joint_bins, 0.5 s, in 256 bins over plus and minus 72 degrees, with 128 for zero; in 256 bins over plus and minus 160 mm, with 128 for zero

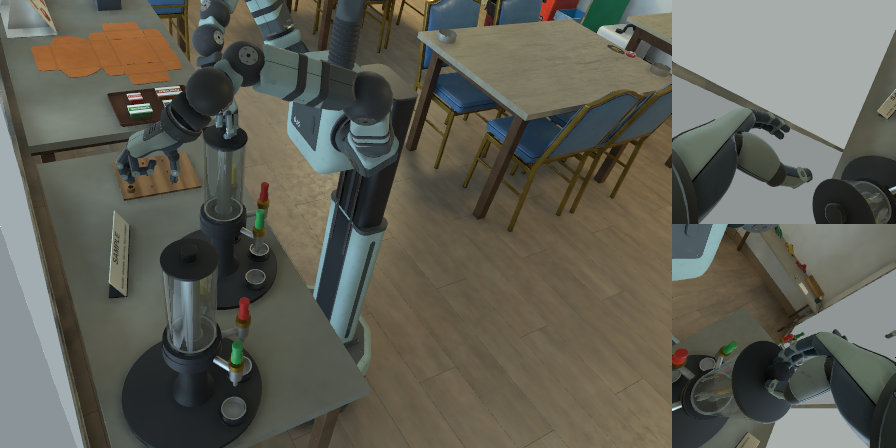R joints 160 26 43 125 2 -34 -60, 333 -5 1211, 1 0 -100, -1 100 0, 19, tips 11 23 104, 19 54 105, 5 55 104, -8 36 46. L joints 153 30 36 69 50 -46 -63, 569 274 1337, -1 0 -100, -93 37 1, 55, tips 13 -5 104, 20 -73 105, 6 -73 106, -8 -34 55. Torso joints 823. Base. Camera 727 1029 1939, -44 -60 -66, -87 47 16

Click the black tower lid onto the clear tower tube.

127 128 128 127 128 128 128 14 128 128 128 128 128 128 128 128 128 128 128 128 128 128 128 127 128 128 128 176 128 128 128 128 128 128 128 128 128 128 128 128 128 128 128 128
